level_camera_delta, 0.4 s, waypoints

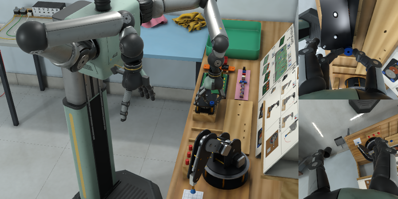R -81 896 1243, 0 100 -1, 54 1 84, 126, tips 0 -75 145, 23 74 147, 0 74 147, -23 74 147. L 255 1256 1751, -4 100 -1, 98 3 -20, 18, tips 0 19 144, 23 -78 145, 0 -17 146, -23 -79 145. Camera 1353, -2 57 82, 100 4 0

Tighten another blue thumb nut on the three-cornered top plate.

Ri500500500m500500500 L500500499499602498485t500485494i500500500m500522490r500501500
